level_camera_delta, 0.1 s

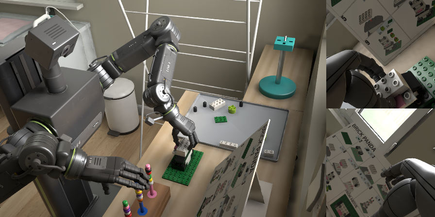R -129 568 460, 34 94 1, 94 -34 3, 81, tips 13 -10 103, 18 89 104, 3 90 105, -11 90 102, -24 88 86. L 12 766 777, -2 100 0, -91 -2 41, 30, tips 13 -17 104, 20 -60 105, 7 -60 105, -9 -36 47, -18 -35 43. Base. Camera 854, -5 61 79, 100 8 0

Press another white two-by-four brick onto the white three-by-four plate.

R500500500 L501487500500500500515t500508500i500491500m500491500r500501503l500500502 B500500500
